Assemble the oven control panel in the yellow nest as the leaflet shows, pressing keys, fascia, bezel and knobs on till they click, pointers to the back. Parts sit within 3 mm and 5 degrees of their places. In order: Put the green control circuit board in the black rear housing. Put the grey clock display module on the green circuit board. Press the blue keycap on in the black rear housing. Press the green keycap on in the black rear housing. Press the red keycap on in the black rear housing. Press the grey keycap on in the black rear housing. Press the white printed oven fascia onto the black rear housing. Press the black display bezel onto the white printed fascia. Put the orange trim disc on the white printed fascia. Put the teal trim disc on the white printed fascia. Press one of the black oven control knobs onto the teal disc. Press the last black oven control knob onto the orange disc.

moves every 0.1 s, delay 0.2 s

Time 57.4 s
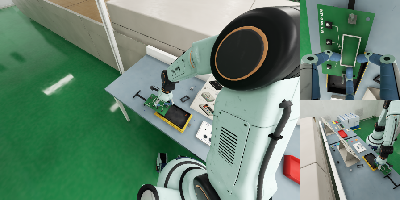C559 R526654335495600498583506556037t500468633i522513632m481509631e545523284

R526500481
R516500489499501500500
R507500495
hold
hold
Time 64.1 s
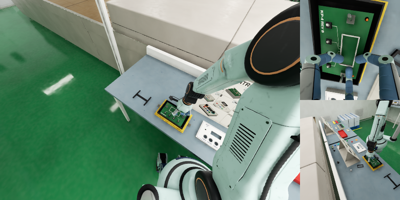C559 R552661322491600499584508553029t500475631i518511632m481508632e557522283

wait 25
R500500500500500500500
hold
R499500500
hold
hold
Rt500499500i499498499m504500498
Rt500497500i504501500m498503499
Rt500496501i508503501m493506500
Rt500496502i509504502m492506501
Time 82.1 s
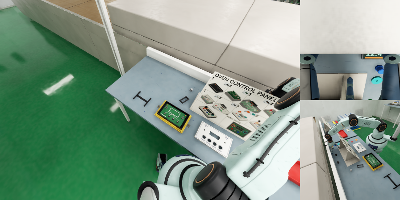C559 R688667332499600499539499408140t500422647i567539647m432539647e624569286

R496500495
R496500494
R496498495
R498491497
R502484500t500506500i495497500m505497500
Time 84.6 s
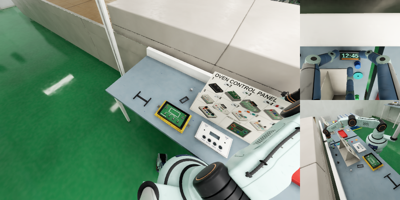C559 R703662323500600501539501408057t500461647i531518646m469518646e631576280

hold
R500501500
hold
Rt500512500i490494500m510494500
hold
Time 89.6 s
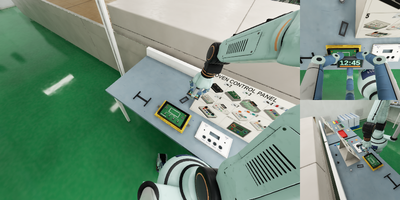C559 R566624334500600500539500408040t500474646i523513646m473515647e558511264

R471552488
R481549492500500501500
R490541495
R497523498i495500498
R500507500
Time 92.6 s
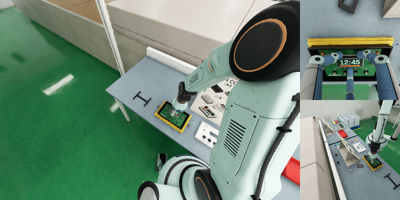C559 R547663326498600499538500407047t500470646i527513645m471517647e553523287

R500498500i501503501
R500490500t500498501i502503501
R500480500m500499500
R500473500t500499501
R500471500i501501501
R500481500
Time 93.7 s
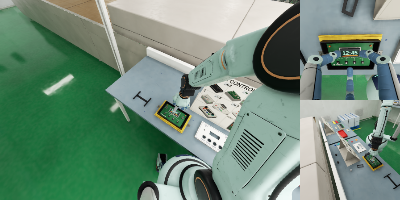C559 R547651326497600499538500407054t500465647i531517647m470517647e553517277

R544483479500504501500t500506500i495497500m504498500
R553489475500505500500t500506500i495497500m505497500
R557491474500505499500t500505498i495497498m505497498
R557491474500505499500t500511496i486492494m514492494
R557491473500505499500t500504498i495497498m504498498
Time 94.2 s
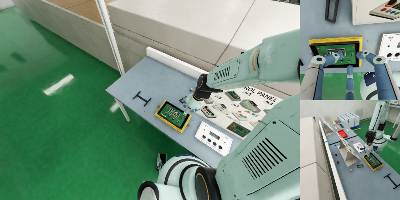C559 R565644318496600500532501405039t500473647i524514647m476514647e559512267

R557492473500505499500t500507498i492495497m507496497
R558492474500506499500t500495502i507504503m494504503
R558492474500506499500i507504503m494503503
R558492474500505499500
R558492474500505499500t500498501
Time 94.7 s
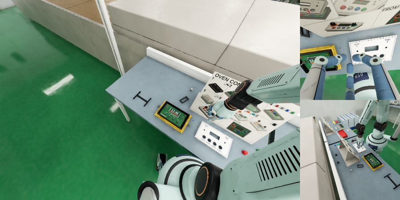C559 R596639304496600501523502403019t500481644i514508644m485509643e567509258

R558491474500505500500
R558491474500505500500
R558492474499505499500
R559492474499506499500
R558492474500506499500
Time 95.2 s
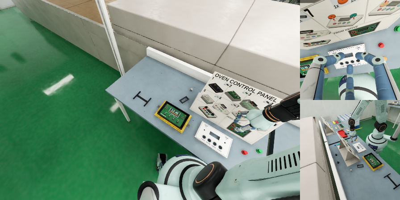C559 R627634289495600503513504401032t500476646i521512646m479512646e577511255

R558492474500505499500
R559492474500505500500
R559493475500505500500
R559494477500506500500
R559496480500507500500
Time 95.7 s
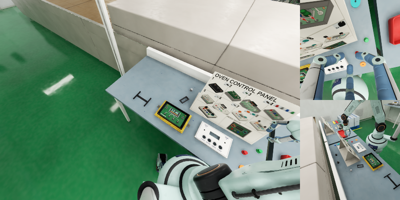C559 R659629275495600504503504400033t500476646i521512646m479512646e594516253

R560505492501509500500
R557514508501512500500
R544524527501513501500
R530532542501513501500
R517535550501513500500
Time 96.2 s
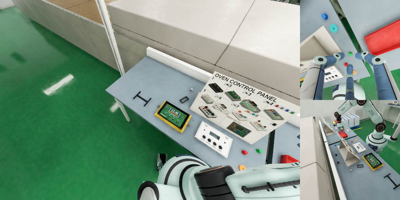C559 R690630268494600506487506401033t500476646i521512646m479512646e616531251

R509536554502512500500
R506536555502512501500
R505536554502511501500
R504531545501509501500
R502525535501507500500
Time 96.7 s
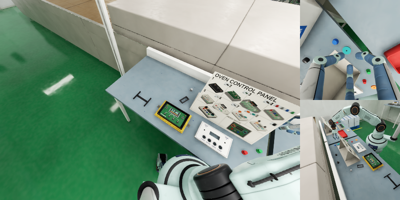C559 R700648293493599510465507407033t500476646i521512646m479512646e629552263

R501515520501504500500
hold
hold
hold
R498511501
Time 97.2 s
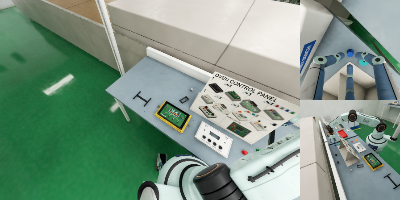C559 R702659308492599511455507411033t500476646i521512646m479512646e632564270

R497521501
R498522501
R499517501
R499509501
hold
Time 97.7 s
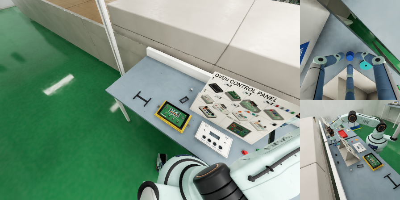C559 R701665309493599512455507411033t500476646i521512646m479512646e633567271

hold
Rt500505500i495497500m504498500
Rt500512500i490494500m510495500
Rt500512500i490494500m510495500
Rt500503500i498499500m503499500
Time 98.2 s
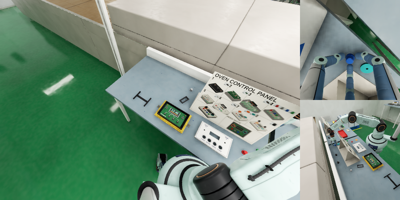C559 R701668309493599512455507411028t500478646i519511647m481511646e633568271

Rt500503498i494497497m505497497
Rt500508495i488493493m511493493
Rt500511494i485491491m514491491
hold
R500499500i486493492
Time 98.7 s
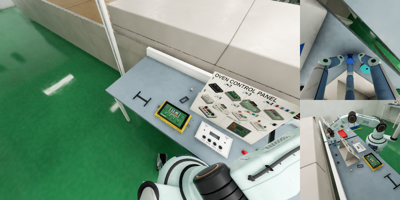C559 R701668309493599512455507411015t500485646i514508646m486508646e633568271

R501493499m513492493
R501487498
R501480498
R502476498
R501484498
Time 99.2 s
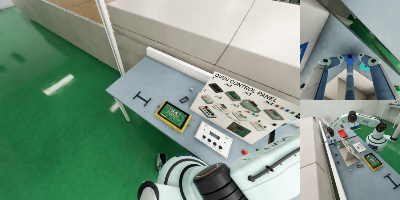C559 R701664308493599512455507411015t500485646i513507646m486508646e633566270

hold
R500500500
hold
R499498498500499500500
R496488485500494499500
R492478469500487498500
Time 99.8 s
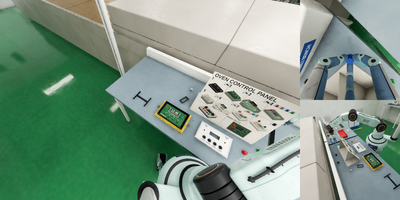C559 R702658308493599512455507411015t500485646i513507646m486508646e632563270

R488474454500481498500
R485475444499476498500
R483476441499474498500
R481477442499474499500
R472478446499472499500
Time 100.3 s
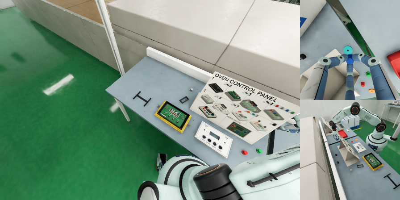C559 R697648289494599510481508402015t500485646i513507646m486508646e626547261

R461481454498470499500
R448487471498471499500
R438493488498474500500
R436499505499479500500
R437504517499483501500
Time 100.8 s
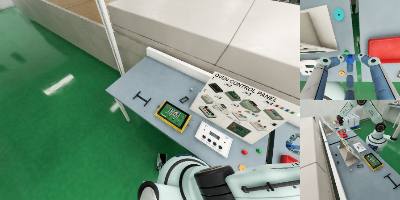C559 R678638264494600505533506406015t500485646i513507646m486508646e611526251

R437507523499485501500
R439507524499486501500
R438508524500486501500
R438508524500486501500
R438507525500487501500
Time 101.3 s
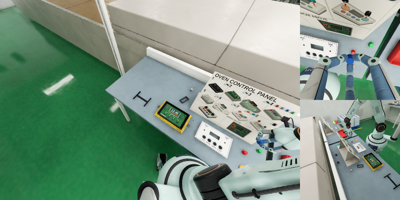C559 R644640272494600500561504421015t500485646i513507646m486508646e590515254

R439507525500487501500
R439508524500486502500
R439508524500486502500
R439507525500487502500
R439507525501487502500
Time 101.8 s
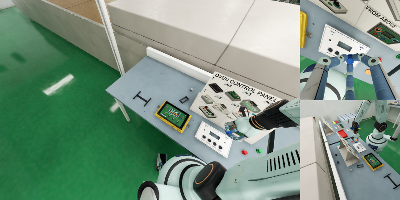C559 R611644285493600498580504440015t500485646i513507646m486508646e575511257

R440507525501486502500
R439508525500486502500
R439508525500487502500
R438508526501487502500
R438508526501487502500
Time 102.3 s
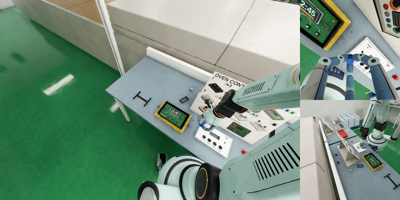C559 R578648298493600495592504462015t500485646i513507646m486508646e564511262

R441509524500487503500
R451514520500489503500
R466517515500493502500
R483512508
R494505503501499502500
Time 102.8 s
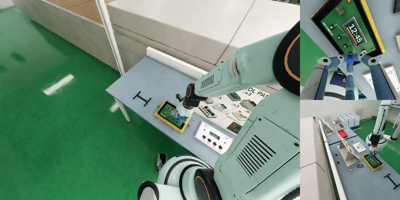C559 R547654311493600493599506485015t500485646i513507646m486508646e554515274

hold
hold
R500507500500500499500i487492492
R500514500501500497500
R500514500
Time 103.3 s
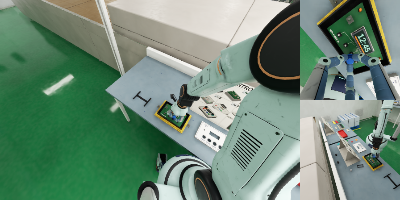C559 R542657313491599494599508488015t500485646i513507646m486508646e552517278

R500509500
R500508500
R500508500
R500507500
R500507500
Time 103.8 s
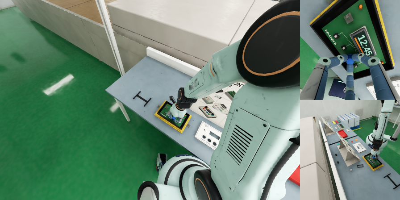C559 R542662313494600494599505488014t500485646i512507645m486508646e551520282

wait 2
R500504500t500518491i478489486m522488486
R499501500t500517491i479489486
Rt500506497i492496496m508496496
Rt500498500i501500500m499500500
Rt500496500i503501500m497501500
hold
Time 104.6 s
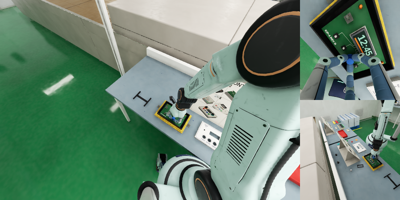C559 R542662313494600495599505488014t500485645i513507645m486508645e551520282

hold
R501497500
R504482499500500499500
R510467497t500496500i504502500m497502500
R528467489500499500500t500495501i505503501m496502501
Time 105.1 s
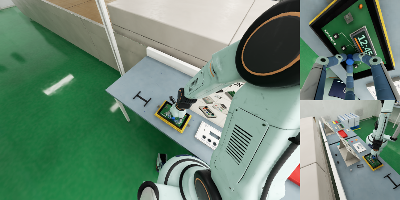C559 R542662313494600494599505488020t500482645i515508645m484509645e551520282

R547474482500498500500i505504501m496503501
R556482479501498499500t500497501i503503501
R558486478501498498500
R558487476500498498500i501501501
R558488476500498498500
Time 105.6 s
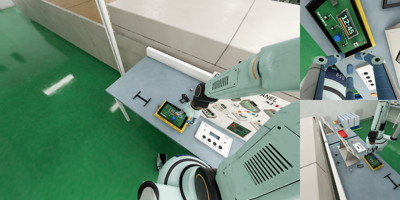C559 R560647306495600496599505490031t500477646i520511646m480512646e558511264

R559488477500497498500
R559487477500497498500
R558488477500498498500
R559488476500498498500
R560489477500497498500
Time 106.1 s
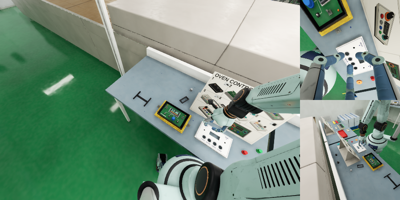C559 R592640293496600497600504495033t500476647i521512647m479512646e564508253

R560490477500497498500
R560492477500498498500
R560495477500498498500
R561499476500497498500
R561504476500497498500
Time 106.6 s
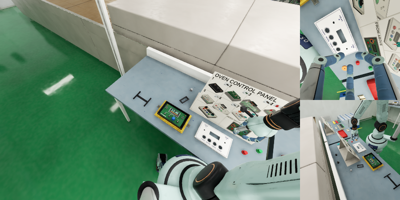C559 R624634280498600499600502499033t500476647i521512647m479512646e573509251

R560511476500498498500
R557520478500498498500
R550534481500498498500
R538545485500498498500
R524548491
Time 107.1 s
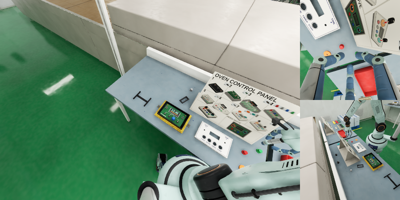C559 R656638267499600500600501504033t500476647i521512647m479512646e594516252

R511542496
R503526499
R500509500
hold
hold
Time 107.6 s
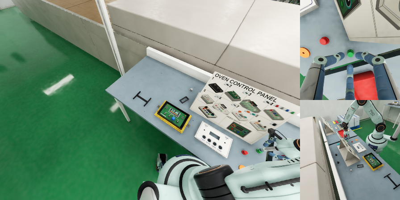C559 R667658263501600500600499505033t500476647i521512647m479512646e612528254

R502512499
R503522497
R503523497
R501518499
R500510500
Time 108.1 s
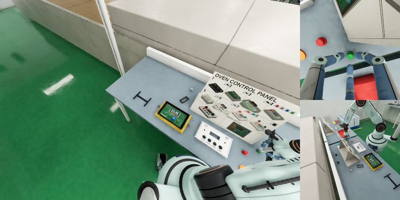C559 R668663262501600500600499505033t500476647i521512647m479512646e615531254

hold
hold
Rt500506500i495497500m504497500
Rt500512500i489494500m509494500
Rt500512500i489494500m510494500
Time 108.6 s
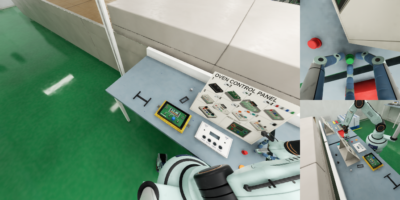C559 R668668262501600500600499505032t500476647i521512647m479512646e618534255

Rt500502500i497499499m502499500
Rt500504497i494496495m506497496
Rt500509495i488493492m512494493
Rt500511494i485491492m514492492
hold
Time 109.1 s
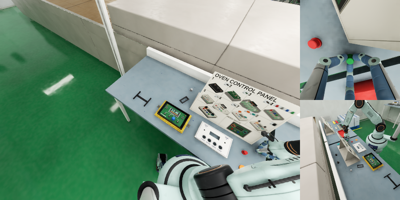C559 R668668262501600500600499505016t500485646i514508646m485508646e618534255

R499499500i486492493
R500493500
R500486500
R500479500
R500477500
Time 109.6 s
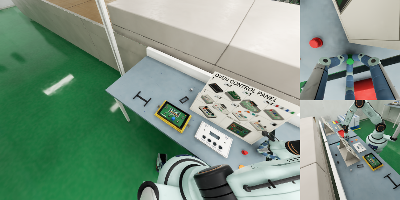C559 R668666262501600500600499505015t500485646i513508646m486508646e617533255

R500485500
R500495500
hold
hold
R497479501
R493459503
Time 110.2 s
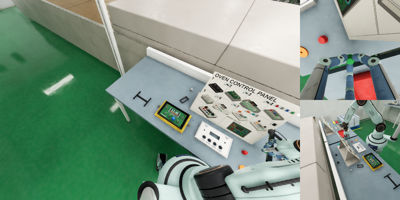C559 R668659262501600500600499505015t500485646i513508646m486508646e613529254

R479451507501501500500
R465455513
R453466518500502501500
R445479521500503501500
R441490522
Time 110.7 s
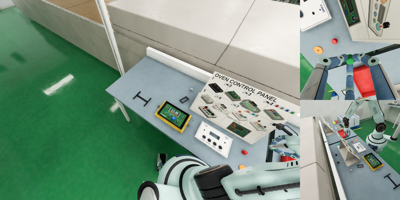C559 R660640265502600501600498504015t500485646i513508646m486508646e597517252

R439498522500502501500
R440504522500503501500
R440508522500503501500
R440511522500502501500
R440513522501502501500
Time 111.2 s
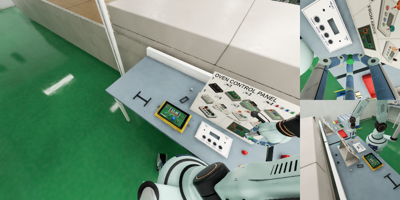C559 R628635277502600501600498500015t500485646i513508646m486508646e574509251

R440515522501503501500
R442515522501503501500
R442515522501502501500
R440515523501502501500
R440515523501503501500
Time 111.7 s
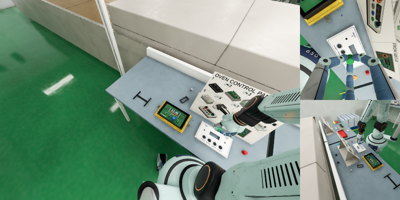C559 R596642289503600501600497495015t500485646i513508646m486508646e563507251

R440516522501503501500
R441516522501502501500
R443516522501502502500
R453518518501502502500
R466519512
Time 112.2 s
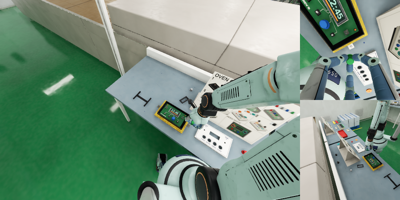C559 R564650302503600501600497491015t500485646i513508646m486508646e558510261

R481513507501501501500
hold
Ri487492493m514492492
R500500499500500501500
hold
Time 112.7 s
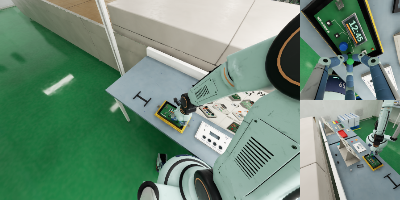C559 R549657308502600502599498488015t500485646i513508646m486508646e552514272

hold
R500507501
R500514501
R500513500
R499509500
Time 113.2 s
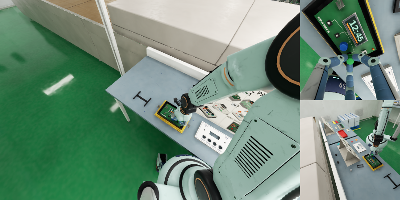C559 R549658308502600502599499488015t500485646i513508646m486508646e552515273

R500508500
R500508500
hold
hold
Ri487493493m513493494
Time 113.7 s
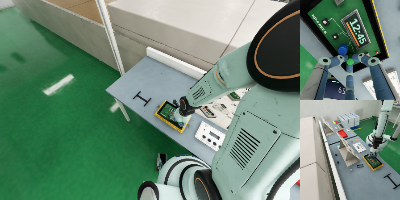C559 R549662308502600502599499488014t500486645i512507646m486507645e552518279

hold
Rt500513494i484491490m516491491
R500503500t500522487i473484479m527485480
R500500500t500521488i475485481m526486482
Rt500507497i491494495m509495495
R500500500t500498500i501500500m499501500
Rt500496500i503502500m497502500
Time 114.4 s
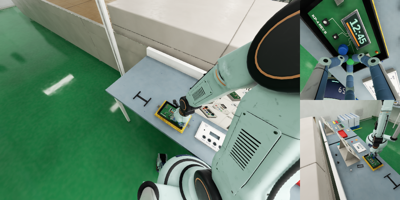C559 R549662308502600502599498488013t500486645i512507645m486507645e552518278

Ri502502500
Rt500498500
R501497500
R505484498t500498500
R513471496t500495500i504502500m498501500
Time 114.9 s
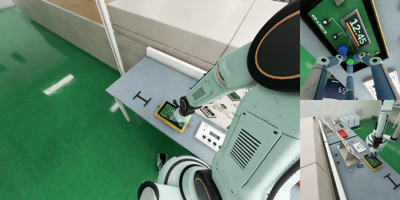C559 R549662308502600502599499488020t500483645i515509646m483509645e552518278

R533477489t500495501i505503501m497502501
R552490483t500496501m496502501
R560499481499500500500t500498501i503502501m497502501
R561502480499500500500
R560503477t500499500
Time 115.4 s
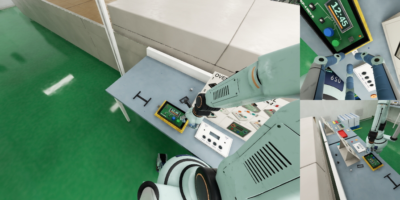C559 R566653302501600502599499488030t500477646i520512646m480511646e558512266

R560504474i501500500
R560504471
R559505470
R557505468
R557505467499500499500
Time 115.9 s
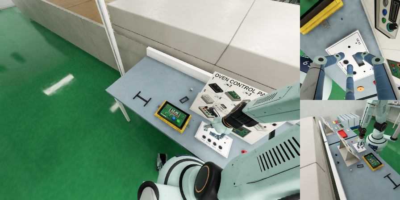C559 R598654288500600502599500488032t500476646i521512647m479512646e572512263

R557506466
R556506466
R555506466
R551506468
R540504476
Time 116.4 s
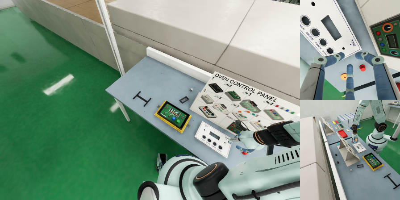C559 R629657270500600502599500488032t500476646i521512647m479512646e589516258

R526503484
R513502492
hold
hold
hold
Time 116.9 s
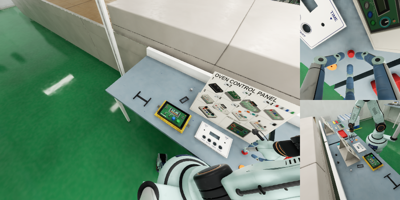C559 R644659261501600501599499488032t500476646i521512647m479512646e601520254

R502511498
R504522498
R504523499
R502518500500501500500
R500509500
